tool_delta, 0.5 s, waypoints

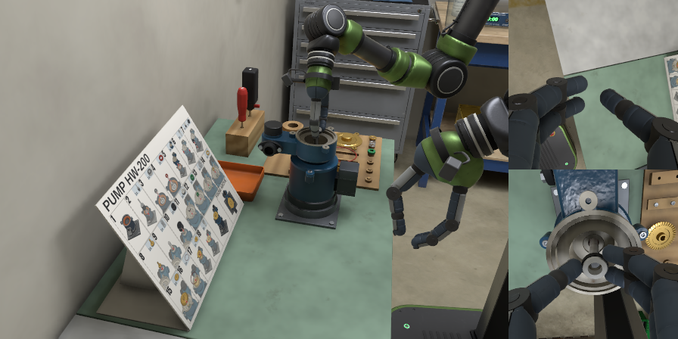R 155 524 1054, 4 100 0, 24 -1 97, 19, tips 0 -19 145, 12 17 147, -12 18 147. L 234 447 569, -36 91 -23, -83 -20 51, 13, tips 0 15 145, 12 -14 147, -12 -15 147. Base. Camera 740, 1 52 85, 100 -2 0

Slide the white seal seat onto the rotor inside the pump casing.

R500499514500500500485t500503499i500497499m500498500 L500500500500500500499t500499499i500500500m500500500 B500500500
